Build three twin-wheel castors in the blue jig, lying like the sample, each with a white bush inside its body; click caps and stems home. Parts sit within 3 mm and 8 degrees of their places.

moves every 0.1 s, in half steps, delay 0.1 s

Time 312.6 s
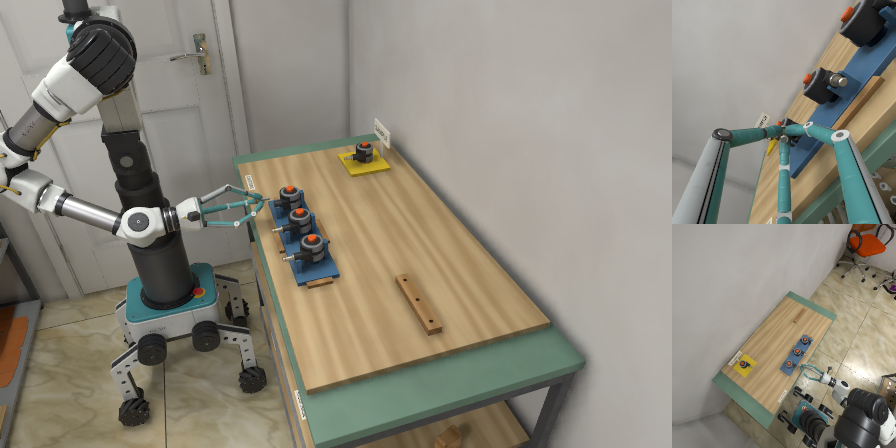C536 R441669514593503537497600500005t500491699i507504699m492506699e292634507

R500530510e508510519
Re502504502
hold
hold
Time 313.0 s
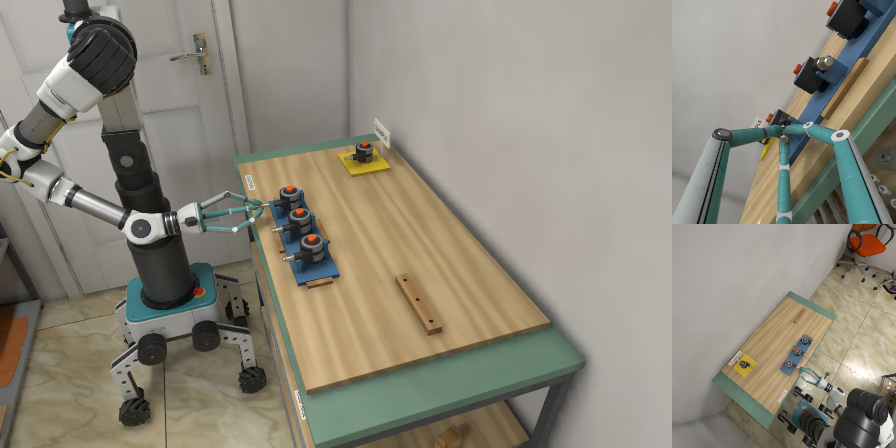C536 R440676517595500531500600500005t500491699i507504699m492505699e294635515

hold
R500498502500502500500
hold
R503500503
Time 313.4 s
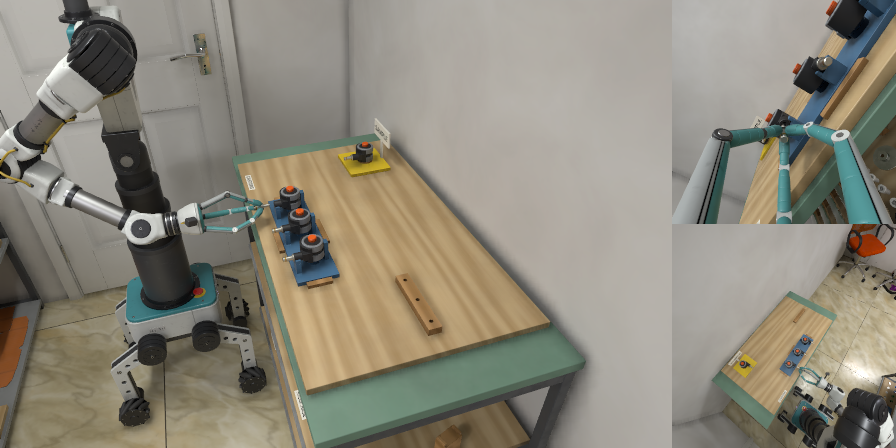C536 R440676517595500531500600500005t500491699i507504699m492505699e294635515

R507502505
R510504506m517486492
R511502506
R511500506
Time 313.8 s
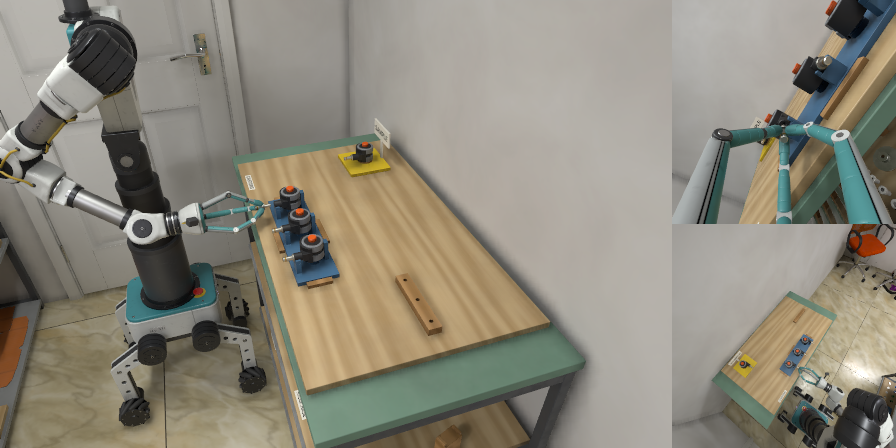C536 R441676517595500530500600500005t500491699i507504699m492505699e294636516

R511498506
R511498506
R511498506
R511498506
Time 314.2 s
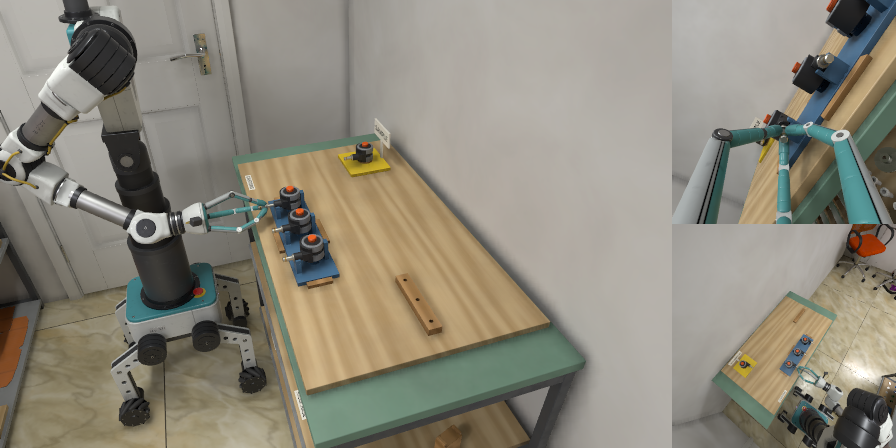C536 R443676518595500530500600500005t500491699i507504699m491505700e295637516

R511498506
R511498506
R511498506
R511500506
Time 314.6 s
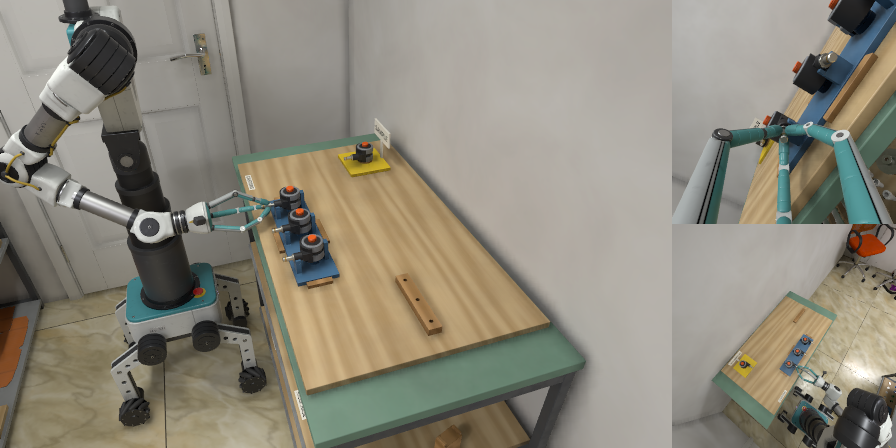C536 R445676518595500530500600500005t500491699i507504699m491505700e296638516

R509500504
R507498505
R507498505
R507498505
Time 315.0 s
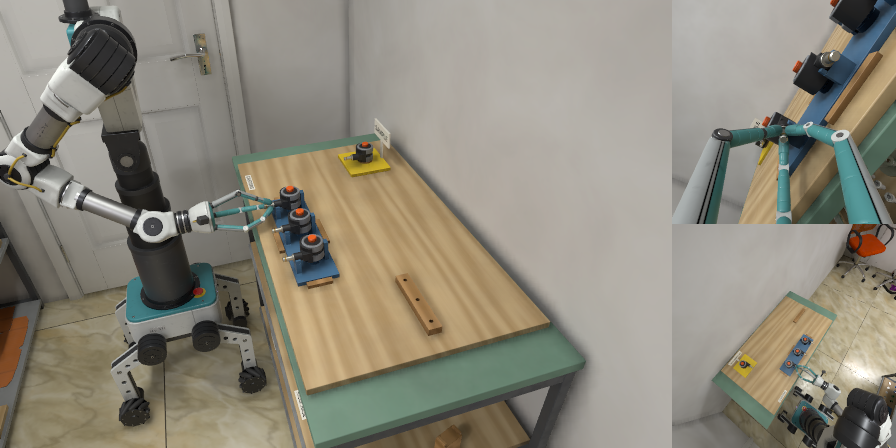C536 R447676519595500530500600500005t500491699i507504699m491505700e297640515

R507500505
R509500504
R510500506
R500498502
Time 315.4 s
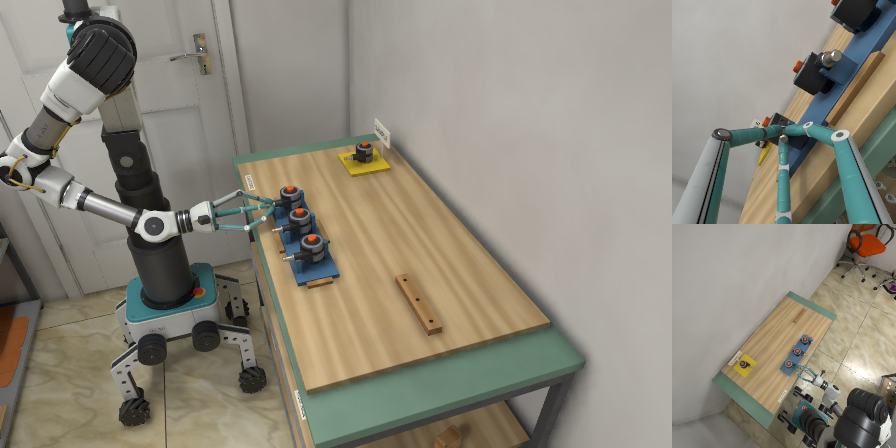C536 R447676519595500530500600500006t500491699i507504699m491505699e298640515

R501498504
hold
Ri485491493m517487491
hold
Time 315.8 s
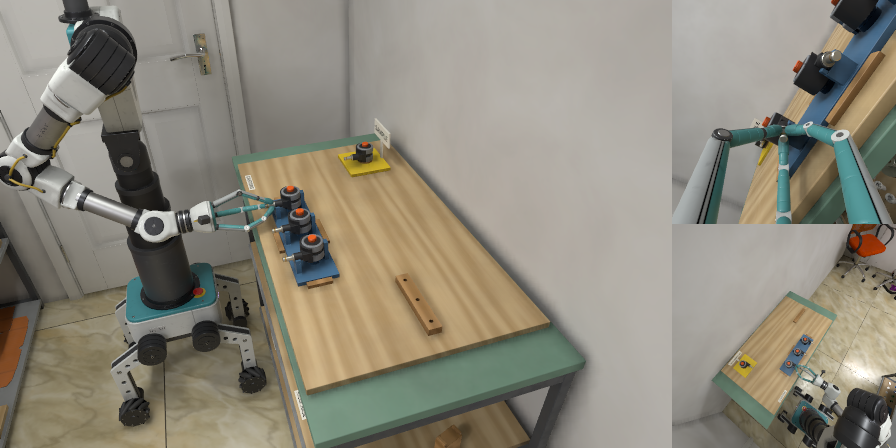C536 R447676519595500530500600500006t500491699i507504699m491505699e298640515

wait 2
R499500504
R497500503
hold
R494500501
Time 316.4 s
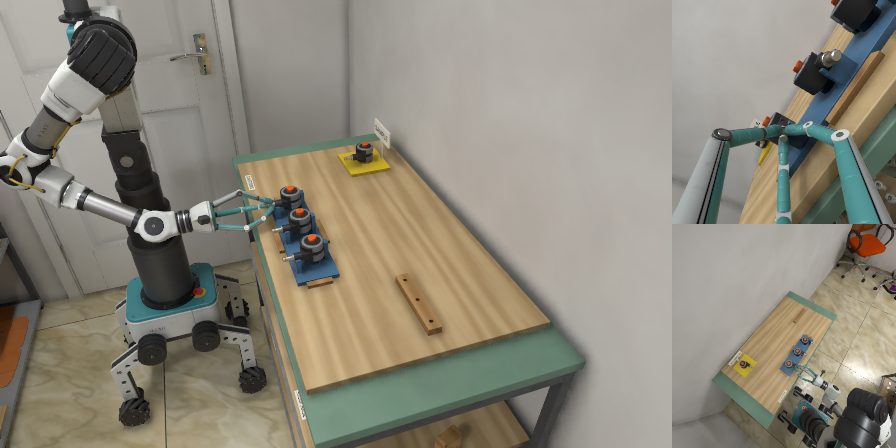C536 R447676519595500530500600500006t500490699i507504699m492504699e298640516

hold
hold
hold
hold
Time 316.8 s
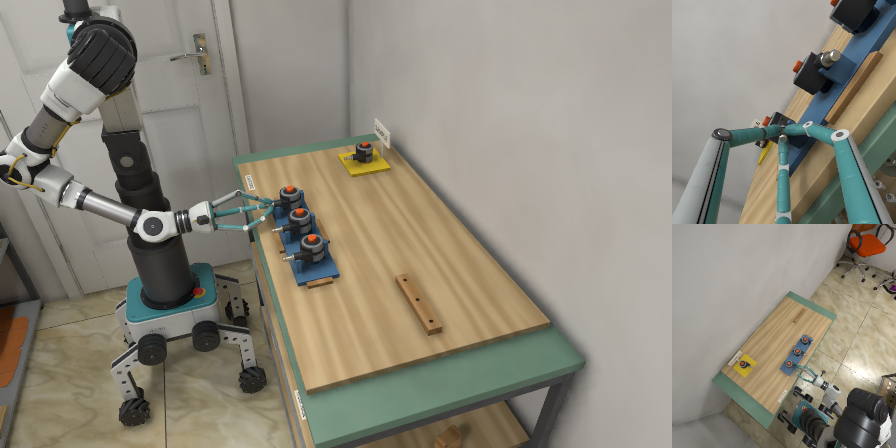C536 R447676519595500530500600500006t500490699i508503699m492504699e297639516

Rt500507498i493496497m509493496
Rt500501500i500500501m500500501
Rt500499500i501501500m499500500
Rt500499500i501501500m499501500
R500500502500500498500t500498499i501501499m498501499
R500498502t500498499i502501499
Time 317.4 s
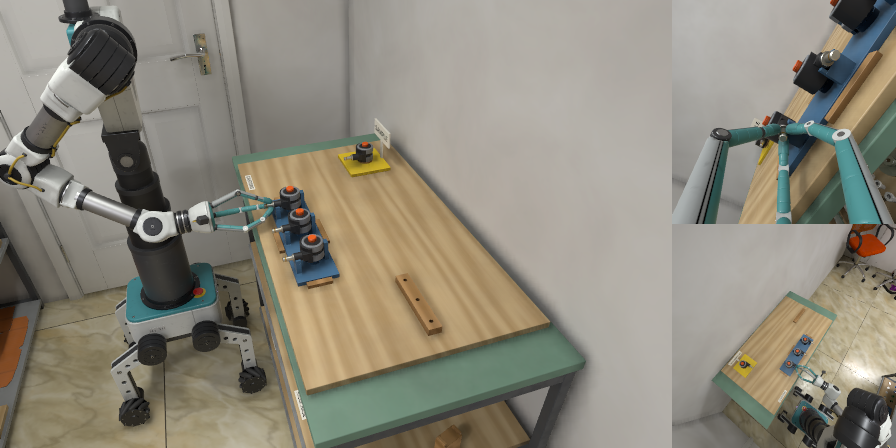C536 R446676519595500530500600500010t500488700i510505699m490505700e297639516

Rt500492500i507504500m493504500
Rt500487500i512507500m489507500
Rt500484500i515509501m486509500
Rt500490500
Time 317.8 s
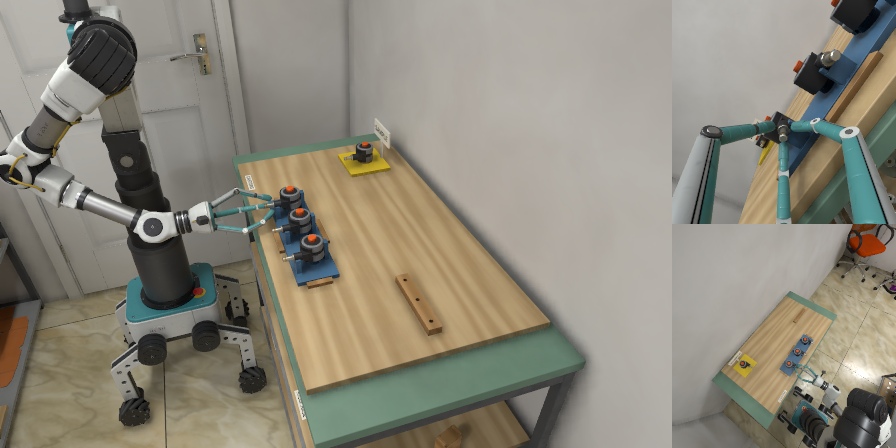C536 R446676519595499530501600500033t500476699i519510699m481511699e298640516

hold
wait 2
Ri500501500
R485500497
R461500490
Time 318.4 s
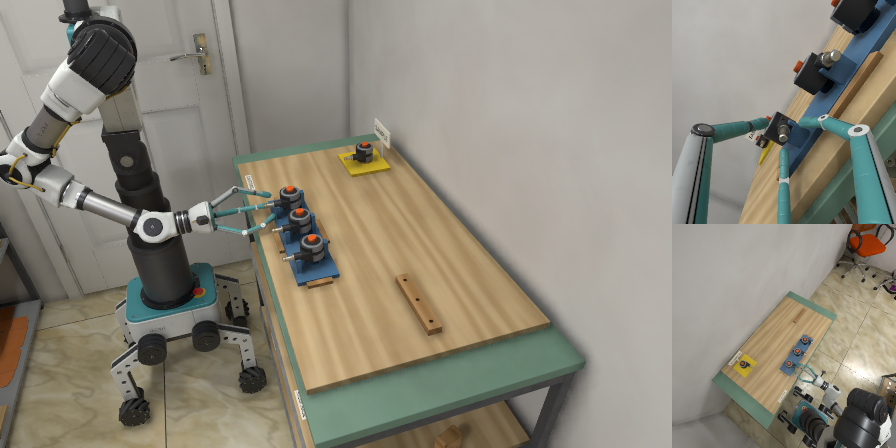C536 R446676519595499530501600500049t500469699i527515700m473516699e298640516

R436488481
R419468477e445428492
R423440478e439414477
R443414482
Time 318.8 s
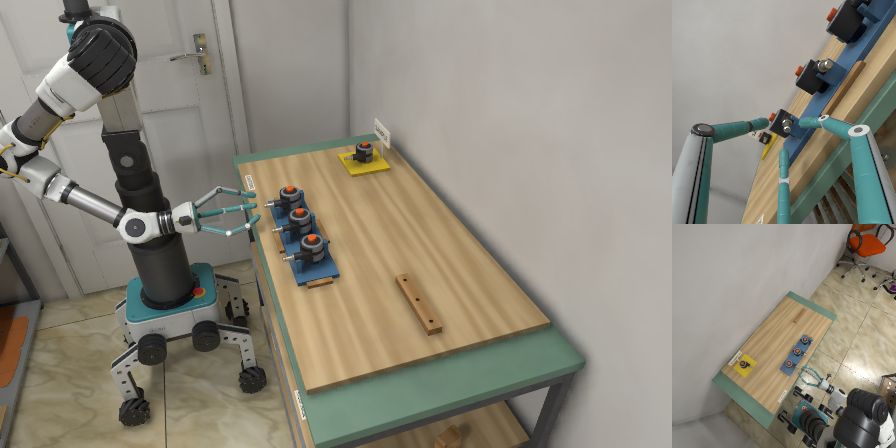C536 R435673516595500530500600500049t500469699i527516700m473516699e292632517

R469404490
R487412497
R496436501
R498466502
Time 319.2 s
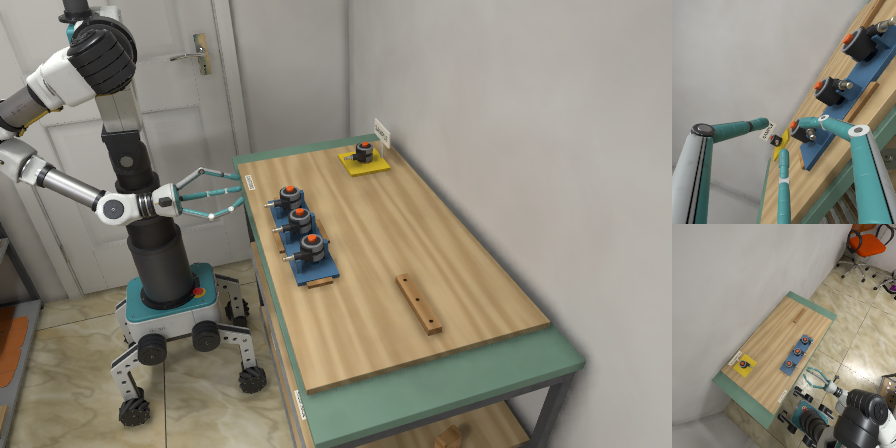C536 R429658514595500530500600500049t500469699i527516700m473516699e283618514

hold
hold
hold
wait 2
R502500502
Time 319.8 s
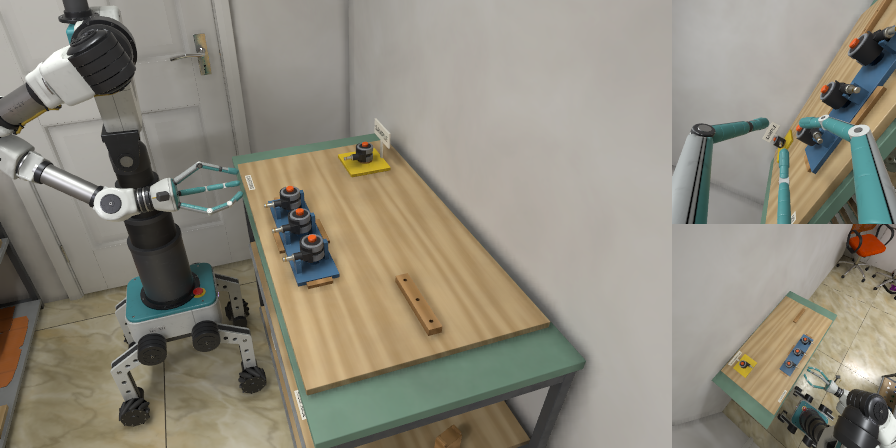C536 R429655514595499530501600500049t500469699i527516700m473516699e282616515

R507500503
hold
R505500503
hold
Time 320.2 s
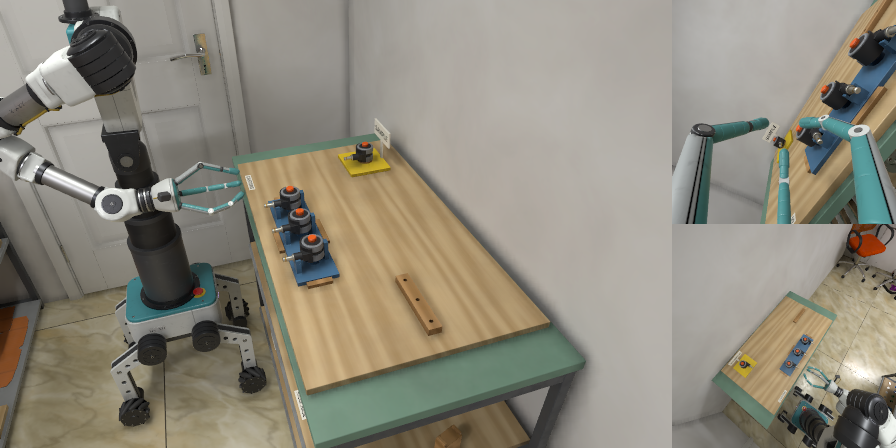C536 R430655514595499530501600500049t500469699i527516700m473516699e283617514

R500500502
hold
hold
hold
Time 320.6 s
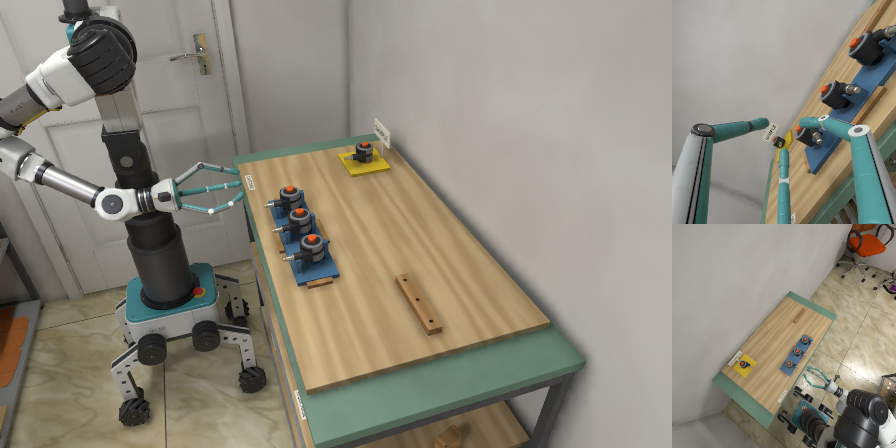C536 R430655514595499530501600500049t500469699i527516700m473516699e283617514

hold
hold
hold
hold
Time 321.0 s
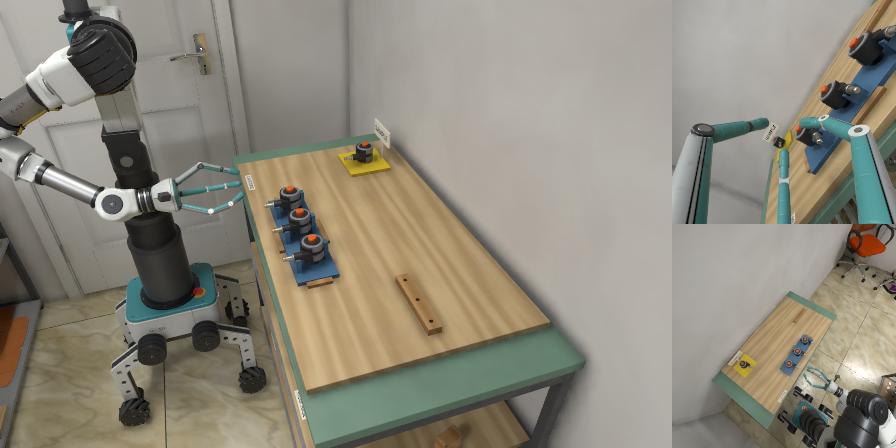C536 R430655514595499530501600500049t500469699i527516700m473516699e283617514

done
